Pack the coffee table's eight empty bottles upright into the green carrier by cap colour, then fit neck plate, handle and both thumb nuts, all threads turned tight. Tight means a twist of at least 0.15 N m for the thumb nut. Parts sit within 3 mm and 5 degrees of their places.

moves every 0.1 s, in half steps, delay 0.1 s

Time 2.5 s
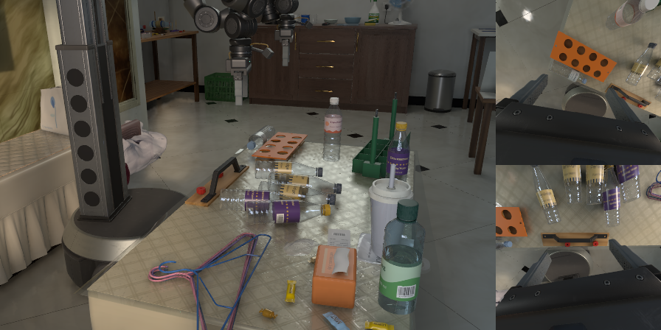C520 R493574597500600500488500401110e459484552 L534561706500600500488500401110e459520719

hold
B500500498
B501500492
B501500483
B502500474
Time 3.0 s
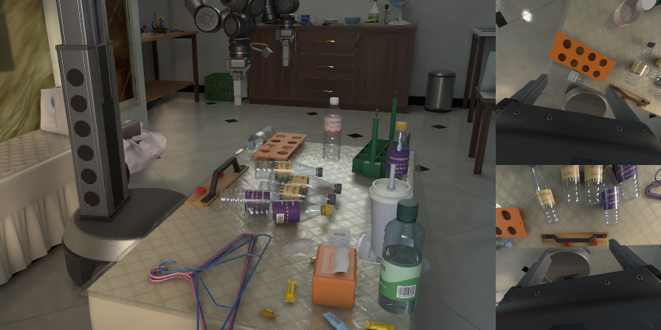C520 R492574596500600500486500401110e458484551 L535561704500600500486500401110e460520718

L500500497 B502500466
R497500497 B503500458
L500498497 B503500452
R499500499 B504500445
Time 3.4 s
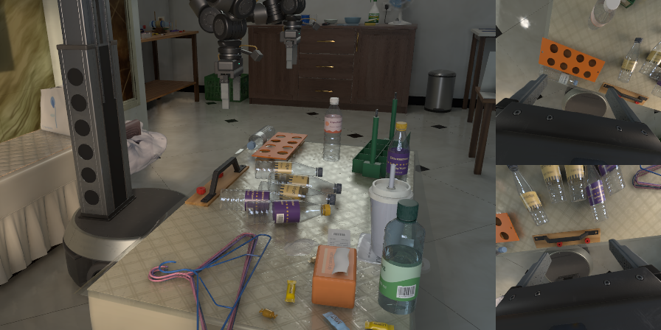C520 R482574581500600500473500404110e442484541 L539561683500600500473500404110e467520706

B504500439
B504500432
R499500499 L499500499 B505500429
L499500499 B505500425
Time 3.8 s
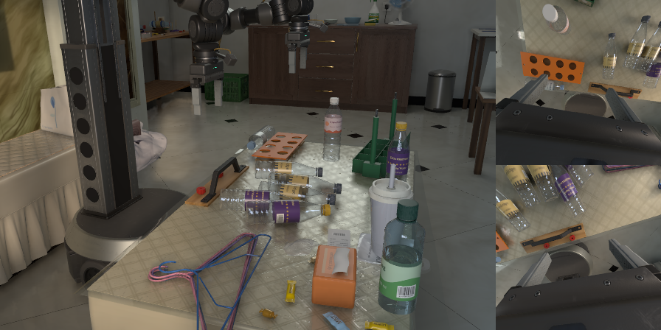C520 R467574565500600500457500410110e425484533 L541561655500600500457500410110e473520693

B505500422
B505500420
B506499419
B506499418
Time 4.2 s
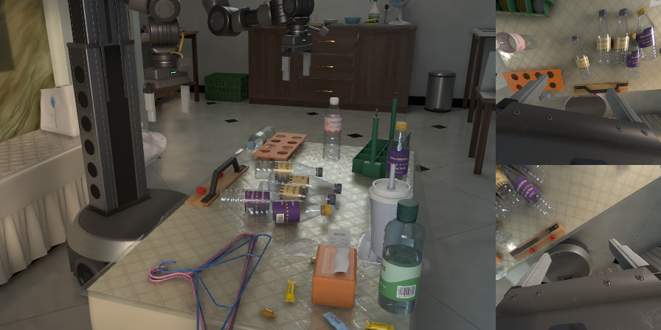C520 R439574545500600500435500424110e385484526 L533561612500600500435500424110e479520665

B506500418
B505499420
B505499422
B505499425
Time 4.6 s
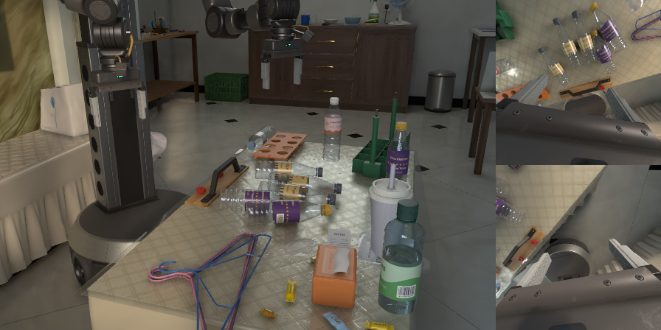C520 R409574535500600500418500443110e353484529 L517561576500600500418500443110e477520641

B505500429
B504500433
B504500439
B504500444
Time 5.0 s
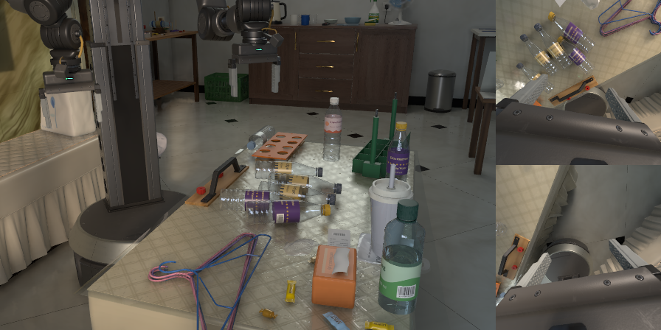C520 R386574532500600500409500459110e332484535 L500561553500600500409500459110e473520626

B504500452
L501500501 B503500460
R503500500 B502500467
B501500475
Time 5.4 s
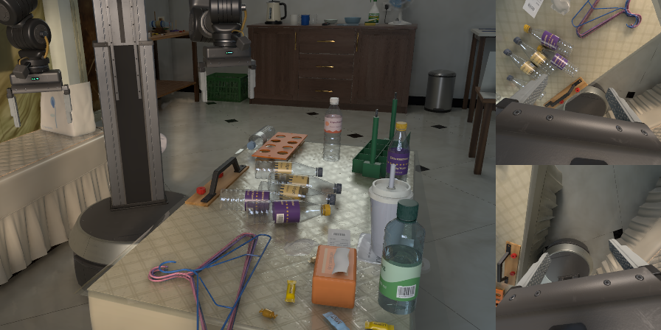C520 R368574532500600500404500472110e314484544 L484561537500600500404500472110e467520612

R501498501 B501500483
R503498500 L503500503 B501500491
hold
hold
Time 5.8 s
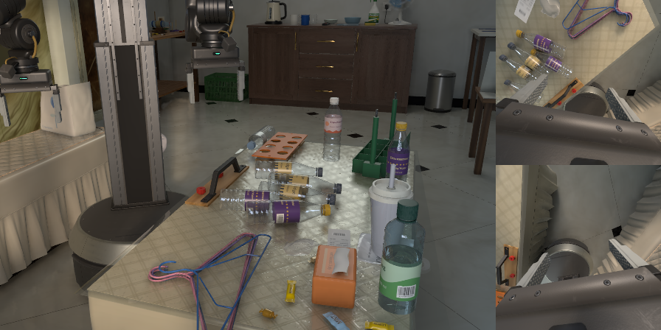C520 R363574533500600500403500476110e308484548 L479561533500600500403500476110e464520607

hold
hold
hold
hold
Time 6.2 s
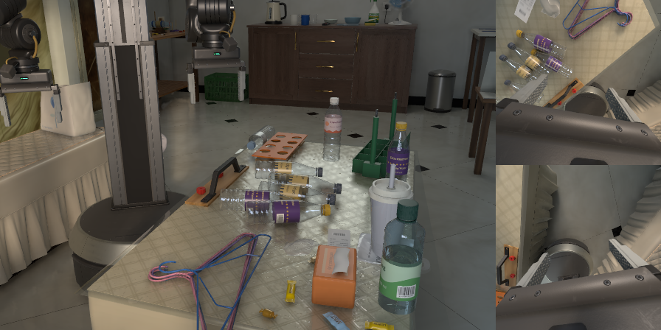C520 R363574533500600500403500476110e308484548 L479561533500600500403500476110e464520607

L503502503500500500460
L519508517496494496460
L540518533491488492460
L558540540485480490460
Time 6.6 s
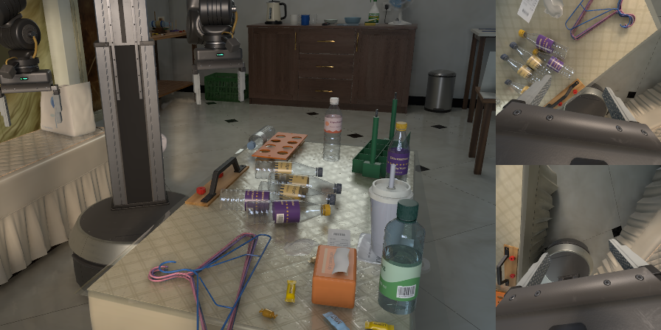C520 R363574533500600500403500476110e308484548 L482562535502600498404502473090e465521609

L568562544481474488463
L568576541478470489500
L568582538478466491500
L566582540480466498500
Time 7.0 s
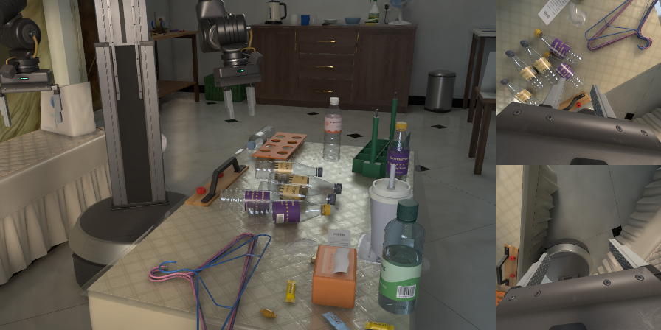C520 R363574533500600500403500476110e308484548 L497578545513598484413503451046e474529629

L568576544482466503500
L570562554486464507500
L576548565489464512500
L574532573495466517500
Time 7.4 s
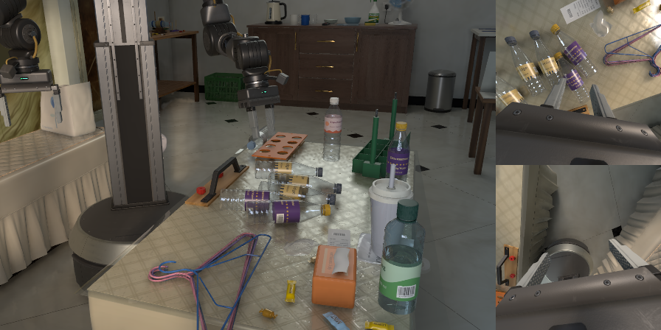C520 R363574533500600500403500476110e308484548 L511591554513597478426495433046e475532638

L573518581498468520500
L572500582503470521500
L570490586507472522500
L569480585510474522500
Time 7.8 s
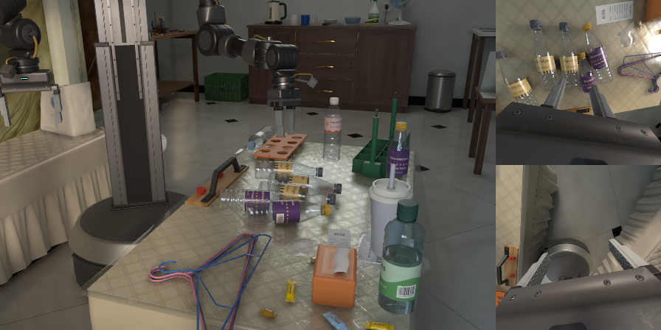C520 R363574533500600500403500476110e308484548 L528593574502598480448484416046e472532638

L566472588511476523500
L565466590516476525500
L564462588517478523500
L563458585518478524500
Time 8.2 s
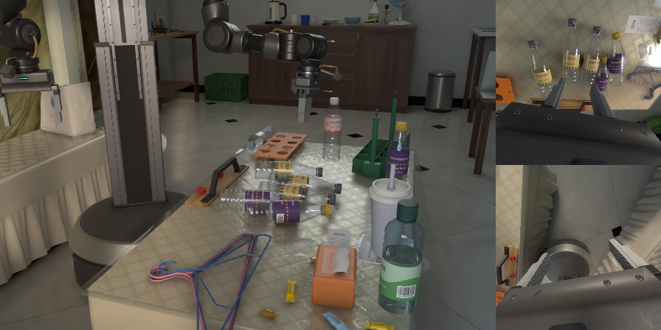C520 R363574533500600500403500476110e308484548 L542587592488599489466485407046e480529633

L565456587518478524500
L562460584521480524500
L557464580523482523500
L544476563518484519500
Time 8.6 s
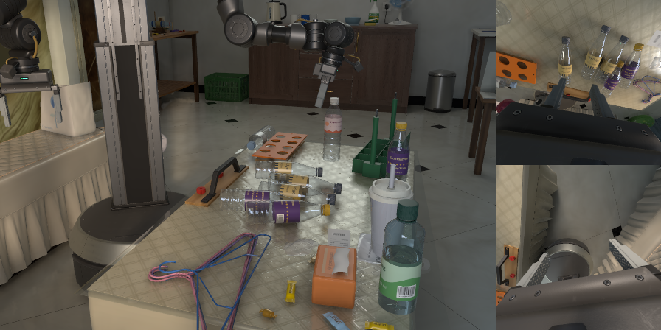C520 R363574533500600500403500476110e308484548 L554580608473596498481493402046e493525634

L530490542512488513500
L514496520507494507500
hold
L500498500
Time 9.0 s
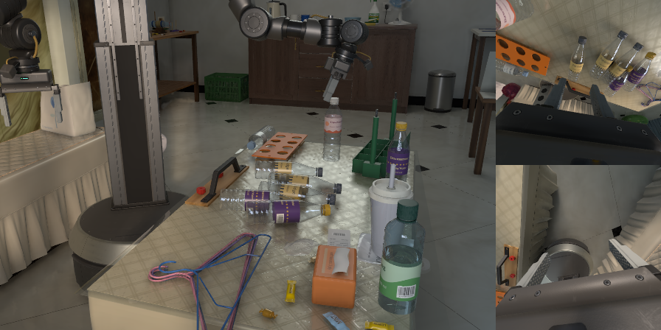C520 R363574533500600500403500476110e308484548 L559577616465594504489500401046e505520637

hold
hold
R500506500 L500506500
R500516500e500516500 L500516500e503514497
R500526500e500528500 L500526500e503528497
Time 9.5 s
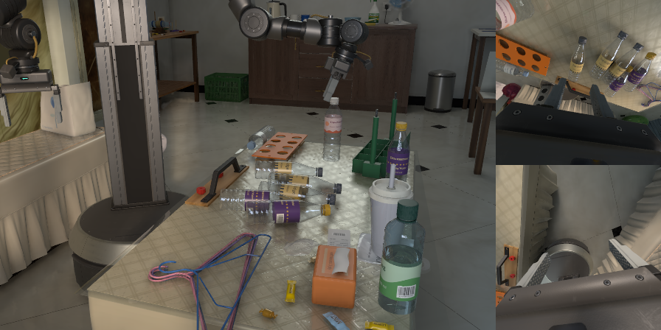C520 R363575533500600500403500476110e308486548 L559578616465594504488500401046e505521637

R500536500e499538499 L500536500e501538499
R500544500e500542500 L501546499e501540501
R500554500e503550503 L500556500e502542504
R500548500e501546501 L500548500e500542503
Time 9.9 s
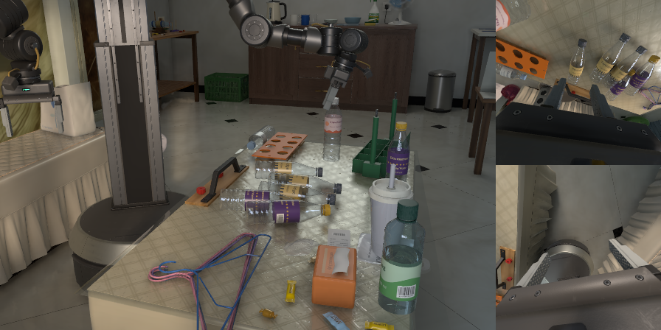C520 R363584533500600500403500476110e309495548 L560587616465594504488500401046e506530637

R500542500e500542500 L500542500e500542500
R500540500e499540499 L500540500e500542500
R500542500e500542500 L500540500e500542500
R500540500e500540500 L500538500e500542500
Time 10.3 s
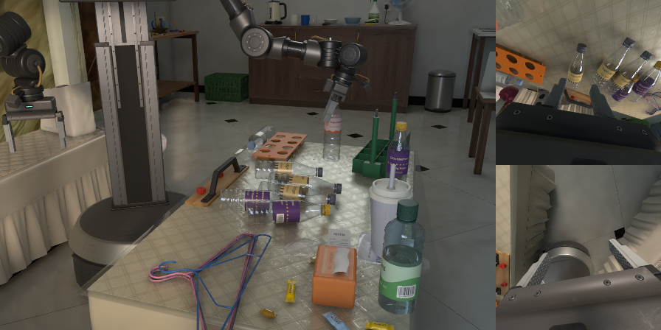C520 R363592533500600500403500476110e309502548 L560596616465594504489500401046e506536637

R500540500e500542500 L500540500e500542500
R500538500e500540500 L499540499e500542500
R500540500e500540500 L499540501e500540500
R500540500e500540500 L499540501e500540500
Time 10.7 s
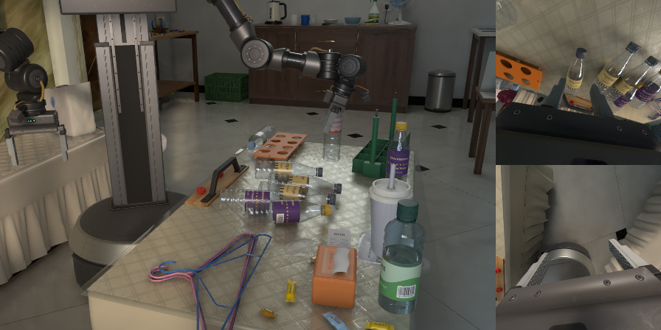C520 R363601533500600500403500476110e309510548 L560604616465594504489500401046e505545637

R500540500e500542500 L500540500e500540500
R500540500e500540500 L500540500e500540500
R500538500e499538499 L500538500e500540500
R500538500e500540500 L500538500e500540500
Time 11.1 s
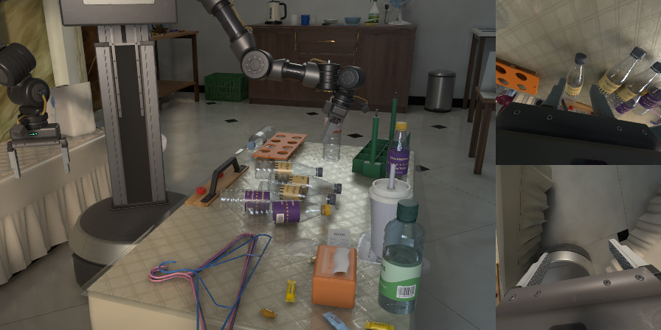C520 R363611533500600500403500476110e309521548 L560614616465594504488500401046e505556637

R500540500e500540500 L500540500e500540500
R499540501e500540500 L500540500e500540500
R500538500e500538500 L500538500e500540500
R500538500e500538500 L500536500e500540500
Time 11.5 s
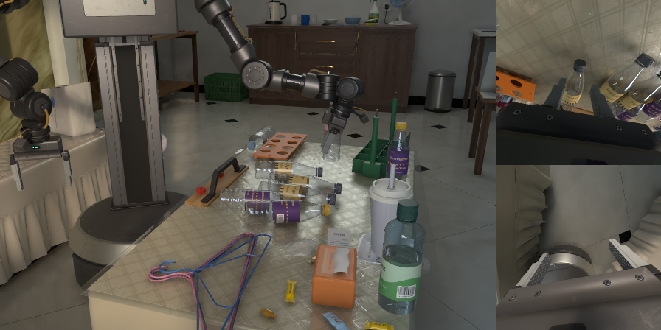C520 R363619533500600500403500476110e308530548 L560623616465594504489500401046e505565637

R500532500e499536499 L500532500e499540499
R500522500e497528497 L500522500e500536497
L500510500e500520497
hold
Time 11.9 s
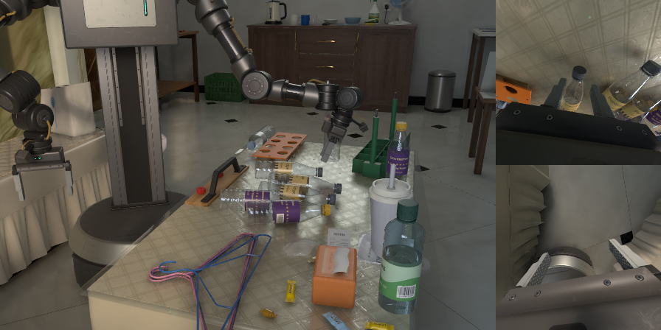C520 R363625533500600500403500476110e308535548 L560628616465594504488500401046e505571637

hold
hold
hold
L494516500
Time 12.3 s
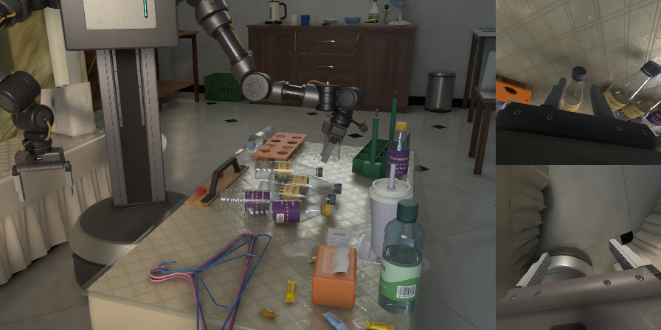C520 R363625533500600500403500476110e308535548 L560628616465594504489500401046e505571637

L492532501
L489542501
L490544502
L490544502
